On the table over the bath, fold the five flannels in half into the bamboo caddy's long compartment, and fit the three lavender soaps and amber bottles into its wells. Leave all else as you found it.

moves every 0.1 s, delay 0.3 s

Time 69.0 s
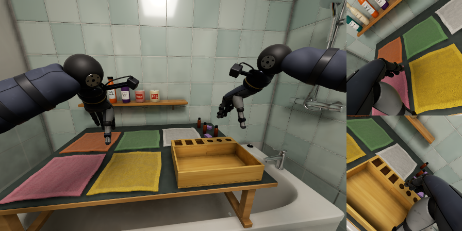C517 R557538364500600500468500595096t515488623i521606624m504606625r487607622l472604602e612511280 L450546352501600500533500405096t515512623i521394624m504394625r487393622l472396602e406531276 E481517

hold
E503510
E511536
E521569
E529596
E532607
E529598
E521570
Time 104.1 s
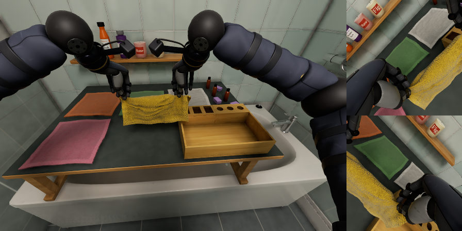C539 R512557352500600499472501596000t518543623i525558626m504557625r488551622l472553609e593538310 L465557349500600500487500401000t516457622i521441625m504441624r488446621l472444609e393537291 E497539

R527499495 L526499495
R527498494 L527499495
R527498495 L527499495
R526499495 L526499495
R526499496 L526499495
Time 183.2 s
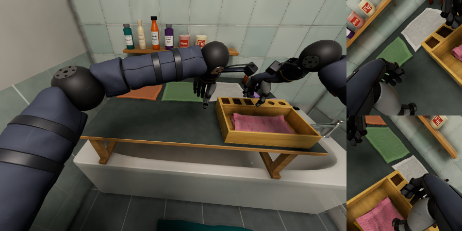C540 R583571362499600504475496597051t515514624i521580625m504580626r487581622l472583610e630556276 L535571360500600504483503401052t515486624i521420625m504419625r487419622l472417609e453534314 E500540

hold
hold
B501500501
B509500508
B523500522
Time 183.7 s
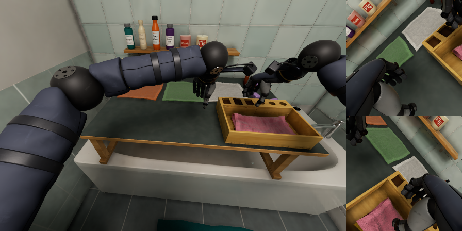C540 R583571362500600504475496597051t515514624i521580625m504580626r487581622l472583610e631556276 L535571360500600504483503401052t515486624i521420625m504419625r487419622l472417609e453534314 E500540

R498502504 B536501535
L497504506 B542502541
L497502504 B537501536
B523501521
B511500506
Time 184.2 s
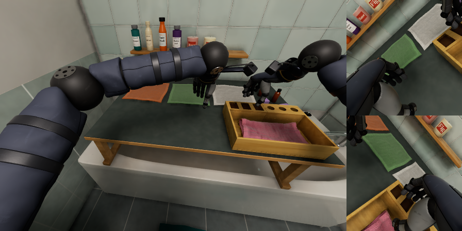C540 R583571362499600504475496597051t515514624i521580625m504580626r487581622l472583610e629556281 L535571360500600504483504401052t515486624i521420625m504419625r487419622l472417609e451534316 E500540

R503495489 L503495490 B514500497
L502496492 B528500494
B542500493
R498509513 B551500492
B554500492
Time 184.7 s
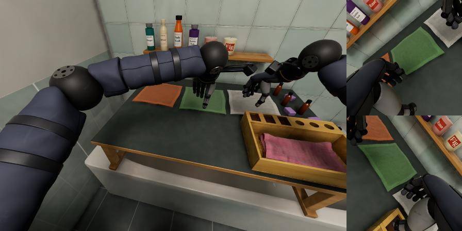C539 R583570362500600505475495597052t515514624i521580625m504580626r487581622l472583610e631556280 L535570360500600505483504402052t515487624i521420625m504419625r487419622l472417609e453534319 E500540

B549500493
B537500494
B522500496
hold
hold
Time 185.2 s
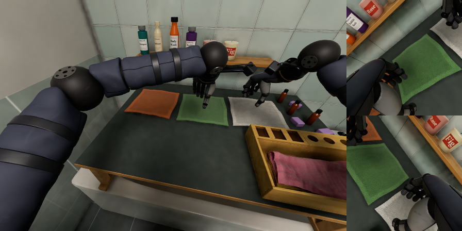C540 R583571362500600503475497597052t515514624i521580625m504580626r487581622l472583610e631556277 L535572360500600503483503401052t515487624i521420625m504419625r487419622l472417609e453534315 E500540

hold
hold
hold
hold
hold
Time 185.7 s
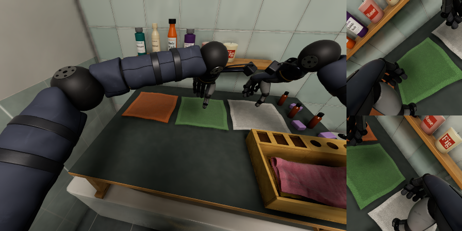C540 R583571362500600504475496597052t515514624i521580625m504580626r487581622l472583610e631556277 L535571360500600504483504401052t515487624i521420625m504419625r487419622l472417609e453534315 E500540

hold
hold
hold
R492500502 L492500503
R483500504500501500500t500499500i500501500m500501500r500501500 L482500506t500501500r500499500
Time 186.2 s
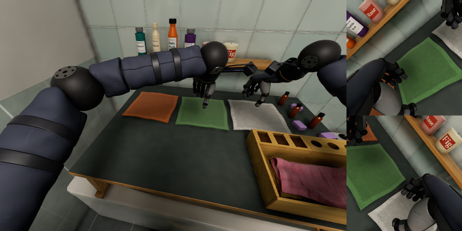C540 R583571362500600504475496597052t515514624i521580625m504580626r487581622l472583610e631556276 L535571360500600504483503401052t515487624i521420625m504419625r487419622l472417609e453534314 E500540

R471500507500502500500 L471500510500501500500
R463500509500502500500t500498500i500501500l500501500 L463501514i500499500m500499500l500499500
R457502512500502500500 L457502517500502500500
R454503513500503500500i500501500m500501500r500501500l500501500 L453503519t500501500i500498500m500499500r500499500l500498500e460505496
R453503514 L453504520500501500500m500499500e462504494
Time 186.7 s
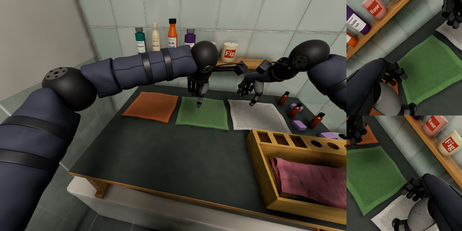C540 R574571364499600504477496597053t514513624i521581625m504581626r487581622l472583610e626557284 L526571364500600504482504402053t515487624i521420625m504419625r487419622l472417609e443535314 E500540

R454504514500502500500t501499500i500502500m500501500r500502500l500501500 L454504519499502500500t500502500m500499500r500499500
R457505514500503500500 L457505519r500499500
R459506515500503500500t500499500m500501500l500501500e471496522 L459506520500501500500i500499500m500499500r500499500l501499500
R461506515501502500500t500499500 L461506520500502500500r500499500
R463507515501502500500t500498500i500501500m500502500r500501500l500501500 L463506519t500501500m500498500r500498500
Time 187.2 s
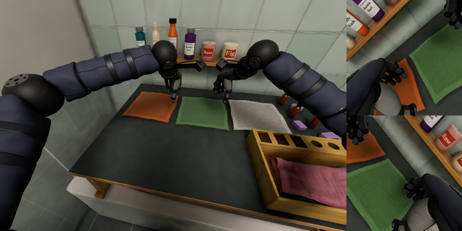C540 R549573372500600503481497598056t515512624i521582625m504582626r487583622l472585609e610556300 L501573374500600503479503402056t515489624i521418625m504418625r487418622l472415609e423539312 E500540

R465508514500503500500 L465508519500501500500r500499500
R466508514i500501500r500501500l501501500 L467508519501502500500t500502500i499499500r500499500l500499500e486506495
R468508515501502500500 L469508519e488504495
R470508514501502500500t500499500i500501500m500501500r500501500l500501500 L471508519500501500500i500498500m500499500r500499500l500499500
R473509514500503500500 L474509519500502500500
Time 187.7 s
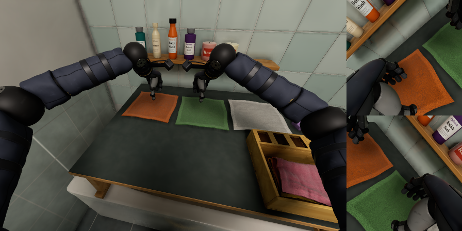C540 R528577380500600503486497599059t515510624i521584625m504584626r487584622l472586609e592555310 L481577385500600503477503403058t515490624i521417625m504416625r487416622l473414609e413544308 E500540

R475510514t500499500i500501500m500501500r500501500l500501500 L476510518t500501500m500499500r500499500l500499500
R477510514500502500500t500499500 L478510518500501500500r500499500
R479510514501502500500 L481510518500502500500
R480511514501502500500 L483511518500502500500
R482513514500502500500 L484513518500502500500
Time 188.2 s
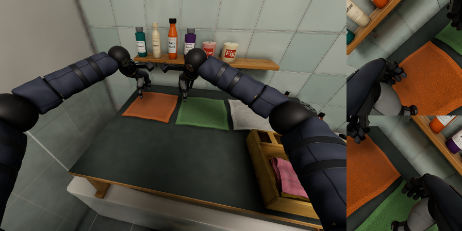C540 R513582388501600503490497599061t515509624i521585625m504585625r487585622l472588609e576556315 L466582395500600503474503404061t515491624i521415625m504415625r487415622l473412609e411548308 E500540

R483516516500502500500 L485515518
R484518516501502500500 L487517519501501500500
R486519516501502500500 L489519519501502500500
R488519517 L490520519500502500500
R490519515500501500500e475498498 L492518517500502500500
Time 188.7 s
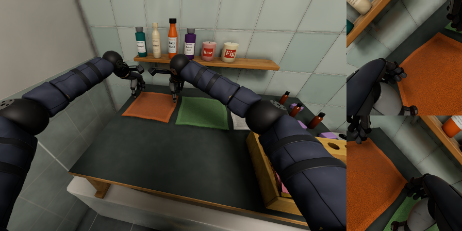C540 R503590396501600503494497600062t515508624i521585625m504585625r487585622l473588609e561557316 L456590406501600503470503404062t515492624i521415625m504415625r487414622l473412609e415552310 E500540

R493517513500502500500e476496498 L495516515
R496511510e481497498 L497512511
R497508506e488499498 L499508507500501500500
R499504503e495498499 L499504504
L500501501
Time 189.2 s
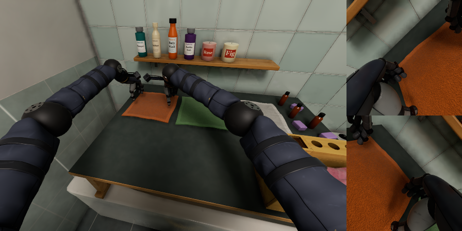C540 R497600405501600503497497600062t515508624i521585625m504585625r487585622l473588609e547557315 L452600415501600503467503406062t515492624i521415625m504415625r487414622l473412609e427556314 E500540

hold
R500499500
hold
hold
R500501500 L500501500
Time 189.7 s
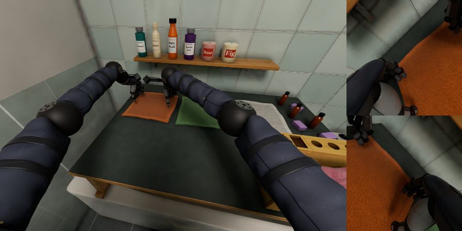C540 R497601406501600503497497600062t515508624i521585625m504585625r487585622l473588609e546557315 L452601416501600503467503406062t515492624i521415625m504415625r487414622l473412609e430557315 E500540

R500503500 L500503500
R500506499 L500506500
R500507499 L500508500
R501509500500500501500 L501509499500500501500
R501510500 L501509499
R501509500 L500509500
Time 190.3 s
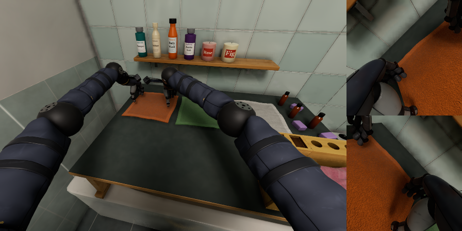C540 R496603406501600503497497600062t515508624i521585625m504585625r487585622l473588609e546558315 L452603417501600503467503406062t515492624i521415625m504415625r487414622l473412609e430558315 E500540

R500508500 L500508500
R500506499 L501506500
R500504499 L500504500
R501502500499501500500
hold
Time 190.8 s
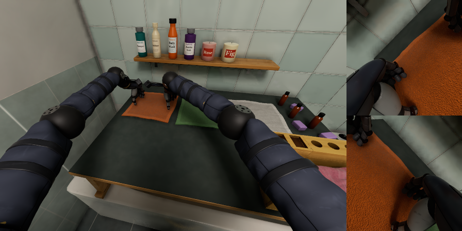C540 R497608406500600503497497600062t515508624i521585625m504585625r487585622l473588609e546560315 L452608416500600503467503406062t515492624i521415625m504415625r487414622l473412609e430560315 E500540

R499499500500500500500
hold
hold
hold
R500501499 L500500500
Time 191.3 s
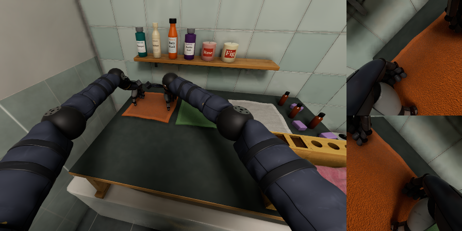C540 R497608406500600502498498600062t515508624i521585625m504585625r487585622l473588609e545560315 L452609416500600503467503406062t515492624i521415625m504415625r487414622l473412609e431560315 E500540

R500502499 L500502500
R501504500 L501503500
R501504500 L501504500
R500504500 L500504500
R500504500 L500503500
L500504500
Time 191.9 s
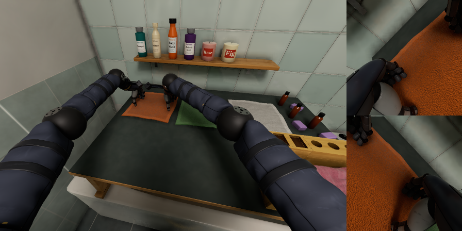C540 R497610406500600502498498600062t515508624i521585625m504585625r487585622l473588609e546561315 L452610416500600503467503406062t515492624i521415625m504415625r487414622l473412609e431561315 E500540

hold
R500504501 Lt501500501
R500505501 L500505501
Lt501501501m501500501
hold
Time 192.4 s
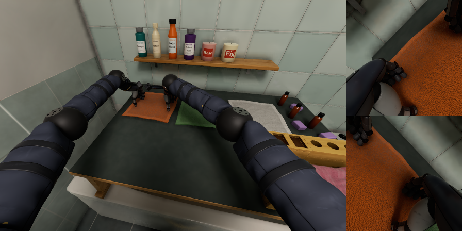C540 R497610406500600502498498600062t515508624i521585625m504585625r487585622l473588609e545561315 L452610417500600503467503406062t515491624i521415625m504415625r487414622l473412609e431561315 E500540

L500505501
Rt500499501
Rt500504500i499498500r500494500l500494500 Lt501499499i500502500m500501499r500506500l500506500
Rt500509500i499496500m500498500 Lt501493499i500505500m500503499l500507500
R500506501t501512499i500494500m500497499 Lt501486499i500509500m500505499r500505500
Rl500499500 Li500508500m500505500r500504500l500503500
Rt501515499i500494500m500495500r500498500l500498500 Lt501485499i500507500m500505500r500504500l500503500
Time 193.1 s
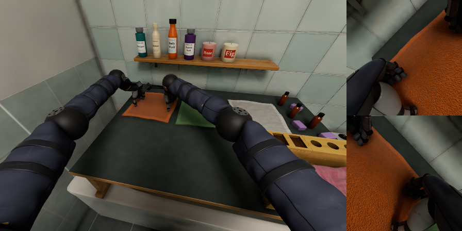C540 R497610406500600502498498600061t515509624i521584625m504586625r487582622l473584610e545561315 L452610417500600503467503406061t515491624i521416625m504415625r487418622l473416610e432561315 E500540

Rt501512499r500497500l500497500 L500505502t501490499m500505500r500505500l500505500
Rt501513499i500496500m500495500l500497500 Lt501493500m500503500l500503500
Rt501510499r500497500l500497500 Lt501498500i500499500m500501500r500499500l500499500
Rt501507500r500497500l500497500 Lt500502500i500497500m500498500r500495500l500495500
Rt501505500m500497500r500497500l500497500 Lt500504500i500496500r500494500l500495500
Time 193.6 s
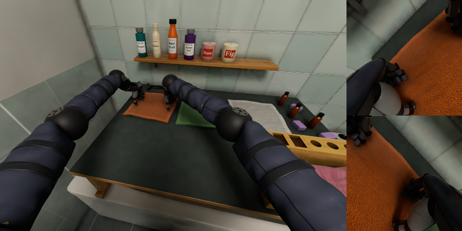C540 R496610406500600502497498600050t515515624i521578625m504582625r487578622l473580609e545562316 L452610417500600503467503406045t515483624i521424625m504422625r487425622l473423609e432561316 E500540

Rt500504500i500499500 Li500495500
Rr500498500l500498500 Lt501504501m500498501
Rt500503500r500499500l500499500 L499506501t501502501i500499500m499500501r500502500l500501500
Rt500502500i500501500m500499500r500502500l500502500 Lm499501500
Rt500503500i500498500r500500499l500500499 L499506501t501498500i500501500m500501500r500506500l500506500
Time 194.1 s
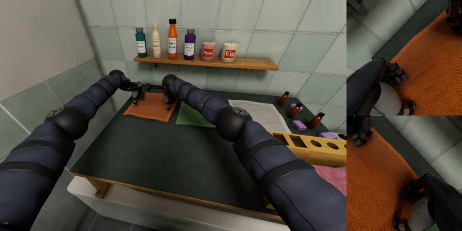C540 R496610406500600502497498600047t515516624i521576626m504579625r487574622l473576609e545562315 L452610417500600503467503406048t514484624i521421625m504421625r487419622l472418609e432561315 E500540

Rt501507499i500496499r500499500l500499500 Lt501491499i500505500m500503499
Rt501509499m500498499 L499505501t501484497i500508499m500504499
Rl500499500 Lt502483497i500508499m500505499r500502500
R501506502t501513499i500496500m500496500r500499500 L500505502t502481496i500508499m500505499r500503500l500502500
R501506502t501518497i500493499m500496500 L500505502t501490498m500505499r500504500l500504500
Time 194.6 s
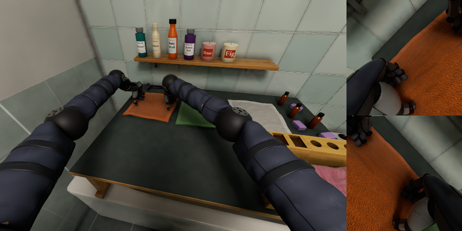C540 R496610406500600502497498600045t515516624i521574625m504579625r487573622l473575609e545562316 L452610417500600503467503406042t515481624i521425625m504423625r487425622l472424609e431561316 E500540

Rt501519497m500495500r500499500l500499500 Lt500498500m500504500r500505500l500505500
Rt501516497i500495499m500495499r500497500l500497500 L499505501t499504502i500502500l500504500
Rt501507499i500498500r500496500l500496500 L499506500t499506502i500501500r500503500l500503500
Rt500500501m500496500r500496500l500496500 Lm500502501r500503500l500503500
Rt500497501i500500501m500497500 Lt499506502i500499501
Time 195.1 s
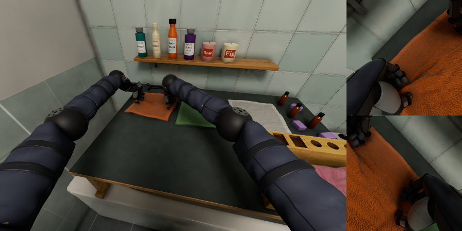C540 R496610406500600502497498600027t515530622i521568624m504576625r487571622l473573609e545562315 L452611417501600504467504406022t516466622i521431624m504427624r487431622l472429609e432561315 E500540

Rt500496501r500498500l500498500 Lt499507502
Ri500501501r500499500l500499500 L499507499
Rt500494501i500503500m500498500r500502500l500503500 Lt499508501i500498500m500501500r500497500l500497500
R501506500t500492501i500505500r500506500l500506500 Lt499510501i500497500m500499500r500494500l500494500
Rt500491502i500506501r500506500l500506500 Lt499511502i500496501r500494500l500494500
Rt500490502i500506501 Lt499511502i500496501
